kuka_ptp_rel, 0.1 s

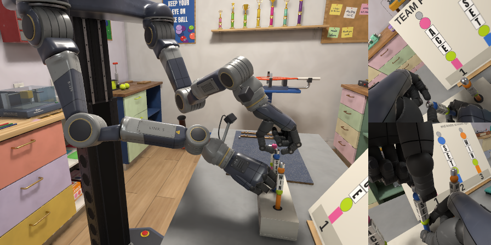R joints -7 30 -39 56 -29 -26 110, 631 87 77, 38 65 -66, 91 -40 14, 0, tips 16 36 124, 17 56 125, 6 45 63, -10 43 56, -22 41 51. L joints -12 43 -13 66 -19 -83 49, 631 92 159, 1 0 -100, -89 -45 -1, 7, tips 19 -31 106, 18 -61 109, 7 -44 76, -10 -41 68, -22 -39 62. Torso joints 667. Base. Camera 826 -493 412, -64 72 -28, 75 66 -2

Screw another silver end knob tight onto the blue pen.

L: GRIP(0.4)
L: SET_thumb({thumb_x 0.4, thumb_y -1.2, thumb_z 0.0})
L: SET_index({index_x 1.0, index_y 1.4, index_z 0.0})
L: SET_little({little_x 0.9, little_y 0.0, little_z 1.0})
